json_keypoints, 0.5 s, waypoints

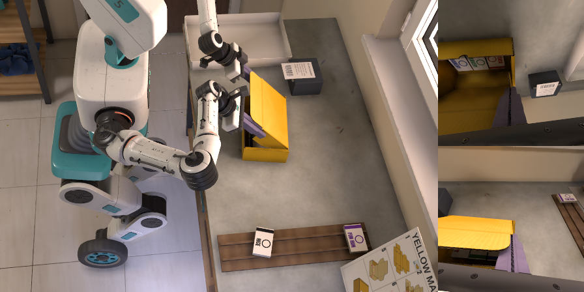R 501 -133 150, 69 -6 -72, -12 -99 -4, 2. L 517 73 148, 69 -5 -72, 2 100 -5, 2. Base. Camera 203 -1147 1613, 9 55 -83, 100 -5 7
{"right": {"points": [418.2, -126.3, 236.6, 502.8, -122.2, 150.9, 500.1, -143.9, 150.0]}, "left": {"points": [433.2, 78.4, 233.9, 516.9, 83.4, 147.3, 516.4, 61.6, 148.4]}, "base": [0.0, 0.0, 0.000]}

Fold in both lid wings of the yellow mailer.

{"right": {"points": [371.2, -118.9, 136.1, 484.8, -117.7, 96.2, 483.1, -137.9, 95.8]}, "left": {"points": [387.0, 86.6, 134.7, 500.6, 89.6, 94.7, 499.5, 69.2, 95.3]}}
